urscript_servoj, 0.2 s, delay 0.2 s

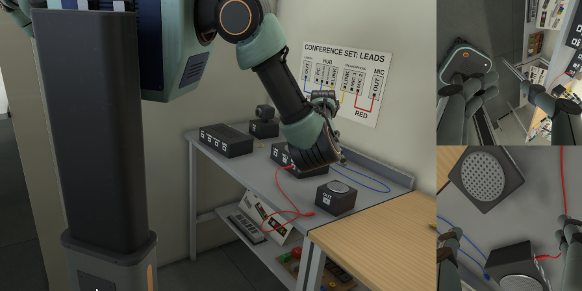R joints 3 32 98 26 -91 -106, 468 -424 124, 16 -11 -98, -33 93 -16, 126, tips 0 -75 145, 12 74 147, -12 74 147. L joints -55 111 107 163 -26 89, 374 346 178, 13 -57 -81, 59 -62 52, 30, tips 0 24 146, 12 -23 147, -12 -23 147. Torso joints 896. Base. Camera -600 -439 608, 87 32 -39, 36 -93 3
servoj([0.0477, 0.5609, 1.7183, 0.4491, -1.5867, -1.8505]) # right
rq_move(0) # right
set_thumb([0.000, -0.075, 0.145]) # right
set_index([0.012, 0.074, 0.147]) # right
set_middle([-0.012, 0.074, 0.147]) # right
servoj([-0.9636, 1.9452, 1.8613, 2.8498, -0.4525, 1.5499]) # left
rq_move(195) # left
set_thumb([0.000, 0.024, 0.146]) # left
set_index([0.012, -0.023, 0.147]) # left
set_middle([-0.012, -0.023, 0.147]) # left
set_torso([0.896])
set_base([0.000, 0.000, 0.0000])

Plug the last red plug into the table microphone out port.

servoj([-0.1579, 0.7533, 1.8604, 0.6540, -1.5234, -1.1647]) # right
set_index([0.012, 0.073, 0.146]) # right
servoj([-0.9640, 1.9466, 1.8612, 2.8507, -0.4518, 1.5498]) # left
rq_move(194) # left
set_base([0.000, 0.000, 0.0001])
